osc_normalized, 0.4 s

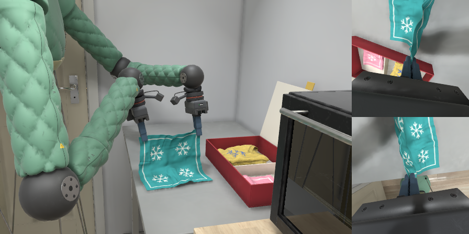R 420 -33 143, 20 -2 -98, 0 -100 2, 2. L 627 -33 144, 9 -17 -98, 1 99 -17, 2. Base. Camera 199 -1071 506, 30 92 -26, 95 -31 1

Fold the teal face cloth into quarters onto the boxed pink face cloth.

[0.003, 0.116, -0.139, -0.026, -0.006, 0.000, 0.95, 0.002, 0.115, -0.143, 0.000, 0.000, 0.000, 0.95, 0.000, 0.000, 0.000]
